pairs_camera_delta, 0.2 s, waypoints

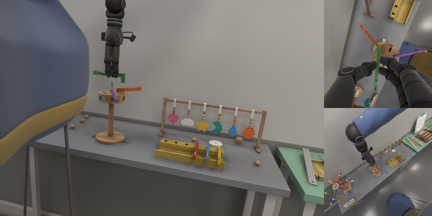R -200 -146 974, -8 98 19, 7 19 -98, 1, tips 0 -13 176, 15 11 178, -15 10 177. Base. Camera 404, 9 -96 -26

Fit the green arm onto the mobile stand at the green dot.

position x=-49 y=+11 z=-13 rotation rx=-1.1 ry=+10.9 rz=+3.5 grip=-1 thumb thumb_x=+0 thumb_y=+29 thumb_z=-16 index index_x=+0 index_y=-24 index_z=-12 middle middle_x=+0 middle_y=-22 middle_z=-11 | base forward=+0 left=+0 turn_left=+0.0
